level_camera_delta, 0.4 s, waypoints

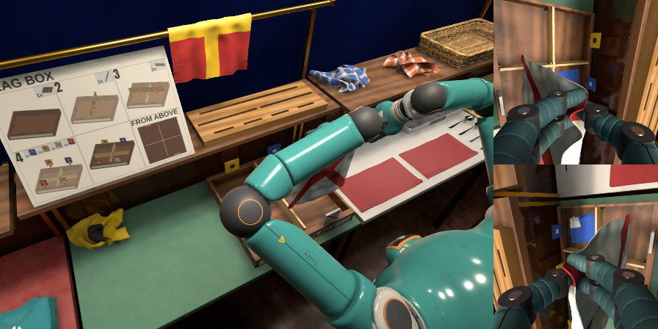R 350 587 718, -28 82 50, 39 57 -73, 0, tips 0 -4 145, 12 0 146, -12 2 146. L 179 585 626, -27 81 52, -38 -58 72, 0, tips 0 6 146, 12 1 145, -12 -1 147. Base. Camera 1795, 1 71 70, 100 -2 0

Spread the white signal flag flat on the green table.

R500500500t500528482i500478487m500479488 L500500500500500500501t500472482i500519489m500523486 B502506500
